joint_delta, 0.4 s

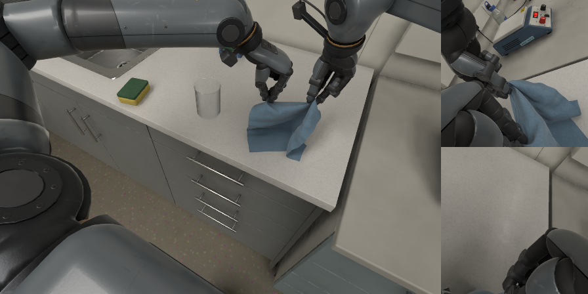R joints 102 30 -86 63 -87 82 -104, 592 63 135, -32 15 -93, 86 -35 -36, 0, tips 18 46 120, 24 54 123, 6 53 123, -14 43 57. L joints 67 84 -60 122 98 -50 -5, 551 155 134, 5 0 -100, -53 85 -3, 0, tips 16 -41 124, 24 -52 125, 6 -45 123, -14 -43 56. Torso joints 651. Camera 117 38 489, 53 31 -79, 50 -87 0

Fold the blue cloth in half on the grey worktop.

R498498499494499499500500t502516492i499490496m500490495r500500500 L500494499492501497493501t505471487i499517493m500510494r500500500
